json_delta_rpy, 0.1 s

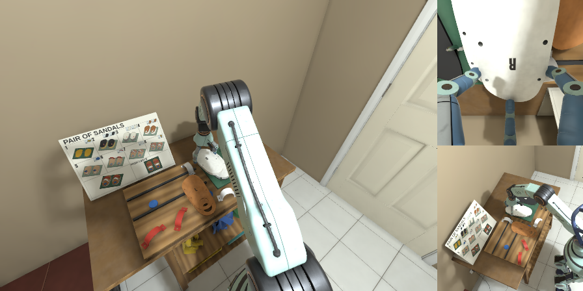R 506 -358 100, 17 -6 -98, 76 65 9, 95, tips 0 -62 147, 61 37 146, -29 17 147. Base. Camera 24 143 737, 46 -61 -65, -80 -60 0

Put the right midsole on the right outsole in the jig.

{"arm": {"position": {"x": -8.9, "y": -21.7, "z": -0.1}, "rotation": {"roll": 0.1, "pitch": 0.0, "yaw": 0.3}, "grip": 0.56}}
